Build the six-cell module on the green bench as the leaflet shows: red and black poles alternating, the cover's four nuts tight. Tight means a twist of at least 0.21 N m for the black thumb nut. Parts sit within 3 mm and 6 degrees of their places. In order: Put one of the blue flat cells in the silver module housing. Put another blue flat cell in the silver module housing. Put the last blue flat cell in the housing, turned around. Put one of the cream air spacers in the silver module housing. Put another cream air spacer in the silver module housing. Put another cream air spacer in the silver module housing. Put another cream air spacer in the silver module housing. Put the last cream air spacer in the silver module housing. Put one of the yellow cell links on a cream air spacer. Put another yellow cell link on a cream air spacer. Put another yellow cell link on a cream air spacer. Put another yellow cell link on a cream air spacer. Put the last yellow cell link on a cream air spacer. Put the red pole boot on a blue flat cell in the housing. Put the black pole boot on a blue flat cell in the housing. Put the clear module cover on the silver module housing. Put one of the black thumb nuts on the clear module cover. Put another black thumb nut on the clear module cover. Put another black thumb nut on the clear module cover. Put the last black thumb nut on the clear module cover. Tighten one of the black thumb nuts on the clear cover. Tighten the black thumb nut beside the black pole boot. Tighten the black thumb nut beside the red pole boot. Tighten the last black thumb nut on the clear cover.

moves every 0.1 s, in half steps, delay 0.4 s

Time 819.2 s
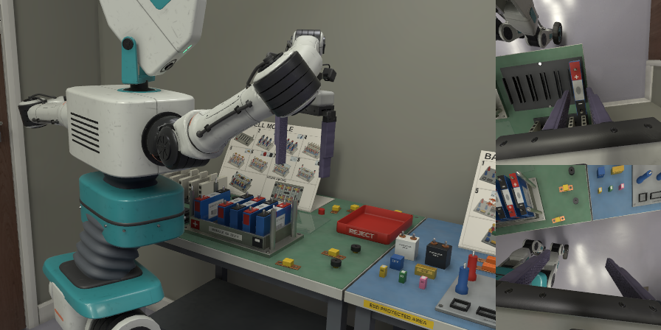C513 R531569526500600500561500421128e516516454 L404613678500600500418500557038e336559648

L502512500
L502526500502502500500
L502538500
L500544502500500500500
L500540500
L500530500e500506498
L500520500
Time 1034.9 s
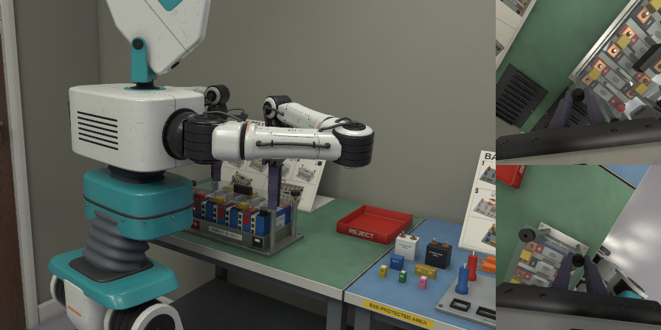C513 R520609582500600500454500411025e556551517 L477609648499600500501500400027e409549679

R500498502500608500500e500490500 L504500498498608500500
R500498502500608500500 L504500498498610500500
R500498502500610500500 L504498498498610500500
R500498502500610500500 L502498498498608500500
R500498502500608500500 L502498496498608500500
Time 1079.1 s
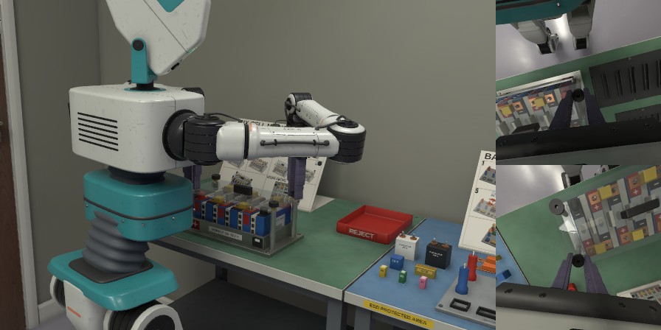C513 R536609606500600500469500595025e556554534 L460610624500600500435500576025e409546679

R502500500500534500500 L500498498500532500500
R502500500500526500500 L500498498500526500500
R502500500500516498500 L500498498500516500500
hold
hold
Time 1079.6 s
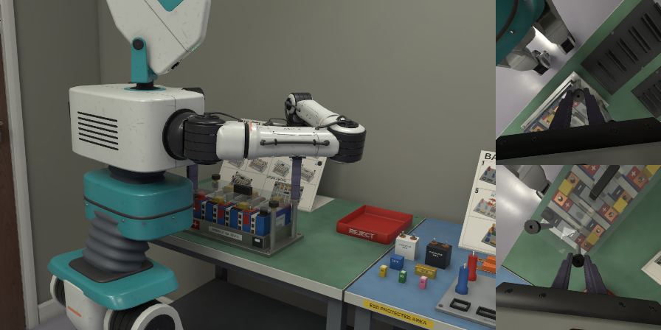C513 R536609606500600500517500599025e556554534 L460610624500600500478500597025e409547679

R502500500500504500517 L500498498500502500517
hold
hold
hold
hold
hold
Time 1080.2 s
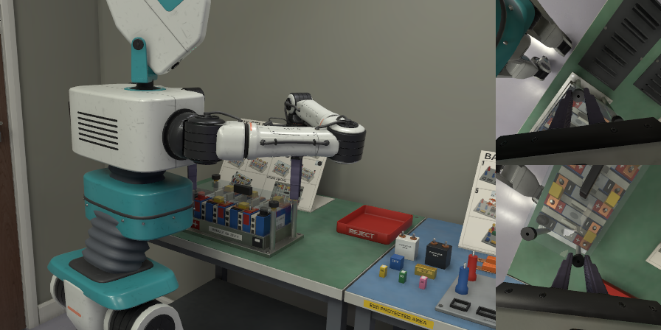C513 R536609606500600500523500597025e556554534 L460610624500600500484500599025e409547679

R500498500 L500498502
R500484500 L500486502
R500466500 L498468502e496474498
R510442492 L488444509
R521424479e501448478 L479424519
R536426466e500444464 L464426534
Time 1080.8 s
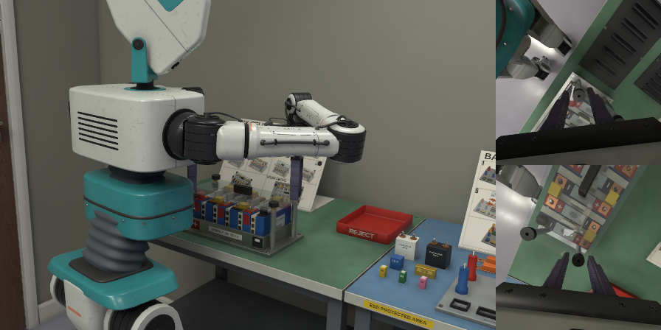C513 R537609606500600500524500597042e556553534 L460609624500600500484500599042e409547679

R546438458e500454452 L452438542
R540458464e498468462 L460458536
R525474477 L475474525
R514490489 L489490513
R506496498 L496498504500500502500
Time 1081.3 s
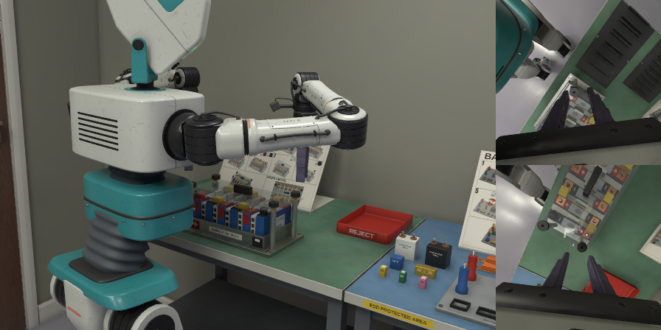C513 R543592600500600500524500597042e556542527 L454592629501600500484500599042e397538680

hold
hold
hold
hold
hold
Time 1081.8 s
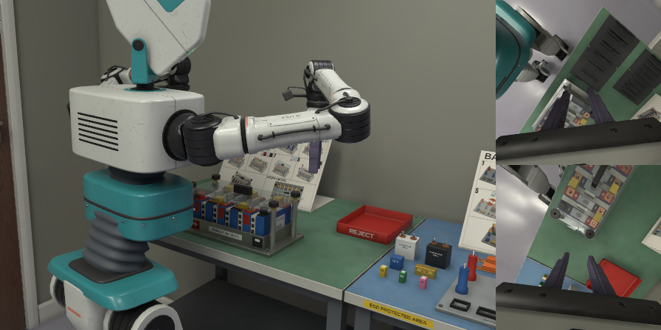C513 R548587596500600500524500597042e555540524 L449587634500600500484500599042e392538680

hold
hold
hold
hold
hold
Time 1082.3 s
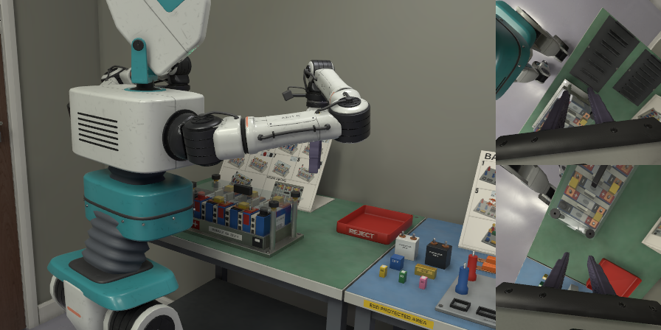C513 R548587596500600500524500597042e555540524 L449587634500600500484500599042e392538680

hold
hold
hold
hold
hold
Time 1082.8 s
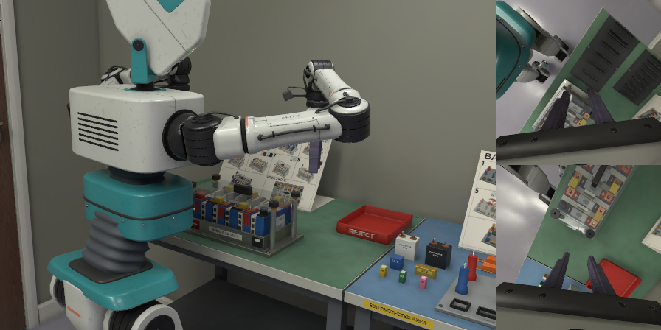C513 R548587596500600500524500597042e555540524 L449587634500600500484500599042e392538680

done
